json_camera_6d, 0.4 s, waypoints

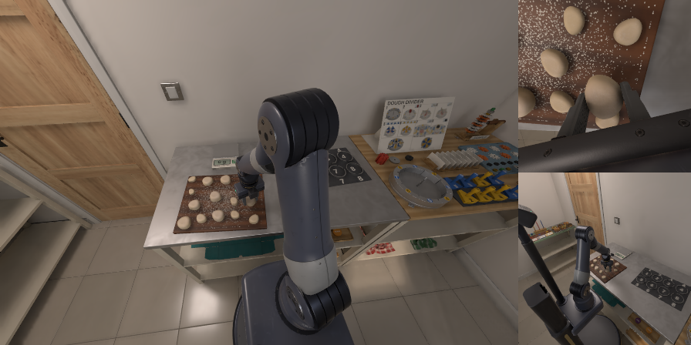R -38 119 749, 0 65 76, 90 -33 29, 44. Base. Head -10 48. Camera 707, 0 -67 -74
{"arm": {"position": [-0.038, 0.119, 0.749], "rotation": [-0.441, -0.680, 0.585, 0.897, -0.331, 0.292], "gripper": 0.044}, "base": [0.000, 0.000, 0.000], "head": [-0.176, 0.839]}

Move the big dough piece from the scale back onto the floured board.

{"arm": {"position": [-0.039, 0.120, 0.750], "rotation": [-0.441, -0.680, 0.585, 0.897, -0.331, 0.292], "gripper": 0.043}, "base": [0.000, 0.000, 0.000], "head": [-0.176, 0.839]}
